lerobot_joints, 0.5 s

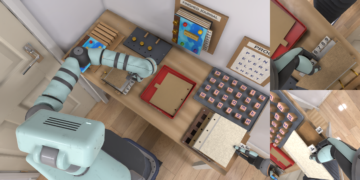R joints 13 80 -14 77 -82 103 -132, 408 -431 81, 7 99 -8, -1 -8 -100, 0, tips 12 35 104, 19 46 104, 5 44 105. L joints 85 35 -79 89 120 -129 24, 477 156 59, 6 88 -47, 3 47 88, 2, tips 13 -32 104, 20 -46 106, 5 -46 106. Torso joints 242. Base. Camera 163 -223 1029, 24 29 -92, 54 -83 -12
{"right_j1.pos": 13.5, "right_j2.pos": 80.1, "right_j3.pos": -14.0, "right_j4.pos": 76.6, "right_j5.pos": -82.0, "right_j6.pos": 103.2, "right_j7.pos": -131.9, "right_grip.pos": 0, "right_thumb_x.pos": 12.4, "right_thumb_y.pos": 34.7, "right_thumb_z.pos": 104.0, "right_index_x.pos": 19.3, "right_index_y.pos": 45.5, "right_index_z.pos": 103.7, "right_middle_x.pos": 5.0, "right_middle_y.pos": 44.1, "right_middle_z.pos": 104.8, "left_j1.pos": 84.6, "left_j2.pos": 35.3, "left_j3.pos": -79.4, "left_j4.pos": 89.1, "left_j5.pos": 120.3, "left_j6.pos": -129.2, "left_j7.pos": 24.0, "left_grip.pos": 2, "left_thumb_x.pos": 12.9, "left_thumb_y.pos": -31.5, "left_thumb_z.pos": 103.8, "left_index_x.pos": 20.3, "left_index_y.pos": -45.9, "left_index_z.pos": 105.6, "left_middle_x.pos": 5.4, "left_middle_y.pos": -46.0, "left_middle_z.pos": 105.6, "t1.pos": 241.9, "forward.pos": 0.0, "left.pos": 0.0, "turn_left.pos": 0.0}

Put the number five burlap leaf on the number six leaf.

{"right_j1.pos": 13.4, "right_j2.pos": 80.1, "right_j3.pos": -13.9, "right_j4.pos": 76.8, "right_j5.pos": -81.9, "right_j6.pos": 103.1, "right_j7.pos": -131.8, "right_grip.pos": 0, "right_thumb_x.pos": 15.0, "right_thumb_y.pos": 71.7, "right_thumb_z.pos": 79.0, "right_index_x.pos": 15.9, "right_index_y.pos": 28.6, "right_index_z.pos": 94.7, "right_middle_x.pos": 3.2, "right_middle_y.pos": 23.0, "right_middle_z.pos": 89.7, "left_j1.pos": 78.2, "left_j2.pos": 36.2, "left_j3.pos": -70.2, "left_j4.pos": 88.5, "left_j5.pos": 114.3, "left_j6.pos": -121.0, "left_j7.pos": 14.7, "left_grip.pos": 26, "left_thumb_x.pos": 12.9, "left_thumb_y.pos": -22.3, "left_thumb_z.pos": 103.9, "left_index_x.pos": 20.2, "left_index_y.pos": -56.3, "left_index_z.pos": 105.0, "left_middle_x.pos": 5.3, "left_middle_y.pos": -56.9, "left_middle_z.pos": 104.6, "t1.pos": 241.9, "forward.pos": 0.0, "left.pos": 0.0, "turn_left.pos": 0.0}
